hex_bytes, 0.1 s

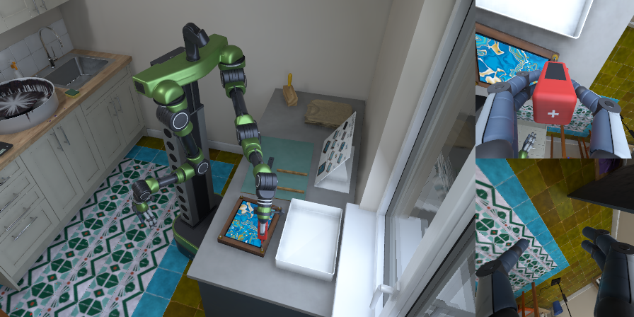R -526 1447 1106, 18 94 -29, 76 -32 -57, 84, tips 0 -51 146, 12 50 147, -12 50 147. L 67 1228 899, -2 100 1, -13 1 -99, 35, tips 0 26 144, 12 -27 146, -12 -27 147. Base. Camera 1443, -2 67 74, 100 3 0

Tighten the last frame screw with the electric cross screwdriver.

8008008008008008005508008008008008008008008008007FE7FD80B800800800D6C800800800800800800800800800800800800
